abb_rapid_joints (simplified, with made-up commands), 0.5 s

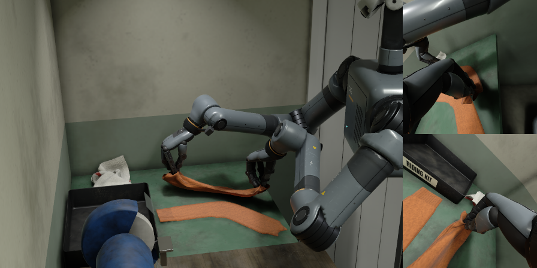R joints 24 34 -22 102 28 -73 23, 637 -211 940, 2 1 -100, 98 18 2, 0, tips 14 39 124, 23 47 124, 6 51 125, -13 48 121. L joints 39 25 -75 126 14 -79 51, 362 -132 935, 2 -2 -100, -69 72 -3, 0, tips 14 -40 124, 24 -49 124, 6 -51 125, -13 -48 121. Torso joints 698. Base. Camera 480 1431 1732, 4 -92 -38, -100 -3 -2
T_ROB_R: MoveAbsJ [24.1,33.9,-22.1,102.1,27.9,-72.7,23.2], v10, fine, tool0;
T_ROB_R: g_MoveTo 0.0;
T_ROB_R: Set_thumb [14.4,39.3,124.2];
T_ROB_R: Set_index [23.5,46.9,123.8];
T_ROB_R: Set_middle [5.6,50.8,125.3];
T_ROB_R: Set_ring [-12.6,47.7,120.8];
T_ROB_L: MoveAbsJ [38.7,24.5,-74.9,126.0,13.9,-79.0,51.2], v10, fine, tool0;
T_ROB_L: g_MoveTo 0.0;
T_ROB_L: Set_thumb [14.0,-40.0,124.2];
T_ROB_L: Set_index [23.6,-48.6,124.3];
T_ROB_L: Set_middle [5.6,-51.2,125.0];
T_ROB_L: Set_ring [-12.6,-47.6,121.4];
Set_torso [697.8];
Set_base [0.0,0.0,0.0];

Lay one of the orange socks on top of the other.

T_ROB_R: MoveAbsJ [25.3,30.6,-26.8,108.3,24.7,-77.6,26.5], v200, fine, tool0;
T_ROB_R: g_MoveTo 0.4;
T_ROB_R: Set_thumb [23.1,79.8,102.0];
T_ROB_R: Set_index [21.8,25.6,111.9];
T_ROB_R: Set_middle [5.6,36.9,118.1];
T_ROB_R: Set_ring [-12.2,47.7,120.4];
T_ROB_L: MoveAbsJ [34.4,31.7,-75.6,138.2,9.8,-85.8,55.1], v150, fine, tool0;
T_ROB_L: Set_thumb [22.7,-81.5,101.2];
T_ROB_L: Set_index [21.9,-25.7,112.3];
T_ROB_L: Set_middle [5.6,-38.2,118.0];
T_ROB_L: Set_ring [-12.2,-48.3,121.3];
Set_base [0.1,0.0,0.0];
